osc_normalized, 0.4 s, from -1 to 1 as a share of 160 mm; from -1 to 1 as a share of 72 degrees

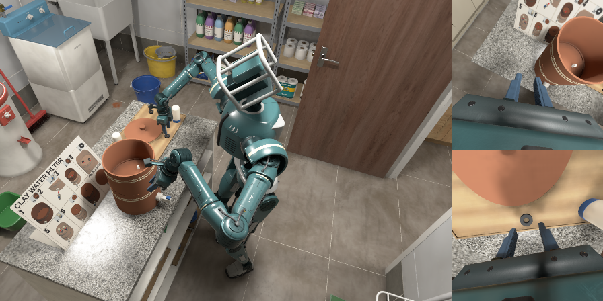R 324 -462 868, -4 3 -100, -50 -86 -1, 45. L 464 137 1152, 54 -20 -82, -35 -94 0, 26. Base. Camera 460 878 2116, -24 -64 -73, -95 30 5

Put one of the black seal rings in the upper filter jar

[-0.005, 0.000, -0.041, 0.000, 0.000, 0.000, 0.19, 0.000, 0.000, 0.000, 0.000, 0.000, 0.000, 0.52, 0.000, 0.000, 0.000]
